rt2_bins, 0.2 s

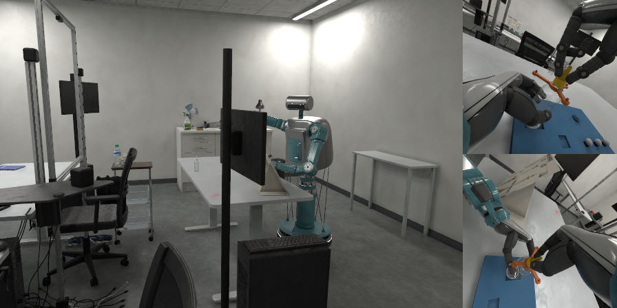R 488 -98 142, -1 -1 -100, 66 75 -1, 1, tips 15 34 124, 16 55 125, 7 45 63. L 488 -98 58, 5 -94 -34, -100 -5 0, 27, tips 15 -26 124, 24 -67 125, 6 -68 125. Base. Camera 1636 2289 626, -37 -91 -17, -93 37 1

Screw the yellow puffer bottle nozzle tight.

0 129 128 129 129 127 66 255 128 129 127 128 126 128 128 128 128 128 128 128 128 128 128 223 128 128 128 128 128 128 128 128 128 128 128 128
